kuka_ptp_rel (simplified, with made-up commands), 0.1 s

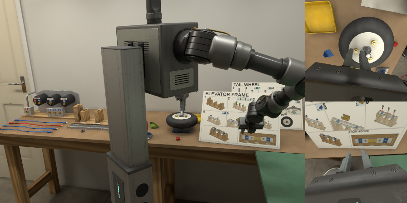R joints 69 44 -122 111 2 -28 -105, 485 -150 916, 45 54 -71, 77 -64 0, 30. L joints 87 42 -121 106 -58 -11 -87, 458 318 929, 1 0 -100, -85 -52 -1, 20. Torso joints 886. Base. Camera -588 -946 1444, 52 81 -27, 83 -55 -5

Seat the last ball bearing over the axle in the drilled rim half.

R: PTP_REL {A1 0.03, A2 -0.06, A3 0.01, A4 -0.02, A5 -0.06, A6 -0.03, A7 0.07}
L: PTP_REL {A1 0.63, A2 1.52, A3 0.77, A4 0.08, A5 0.37, A6 0.75, A7 0.72}
